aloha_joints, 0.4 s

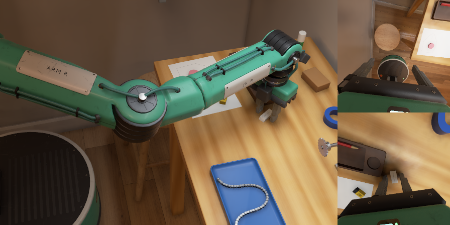R joints 72 28 -71 53 70 -88 -9, 771 -301 16, 1 -1 -100, 52 -85 2, 35. L joints 70 24 -58 101 75 -115 68, 571 89 178, 0 0 -100, 0 -100 0, 110. Torso joints 592. Camera 349 -988 871, 15 65 -74, 97 -23 0
[1.223, 0.414, -1.017, 1.759, 1.303, -2.015, 1.195, 1.00, 1.252, 0.490, -1.237, 0.927, 1.222, -1.535, -0.151, 0.32, 0.592]

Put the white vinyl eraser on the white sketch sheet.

[1.223, 0.414, -1.017, 1.759, 1.303, -2.015, 1.195, 1.00, 1.253, 0.489, -1.237, 0.923, 1.223, -1.536, -0.162, 0.00, 0.592]
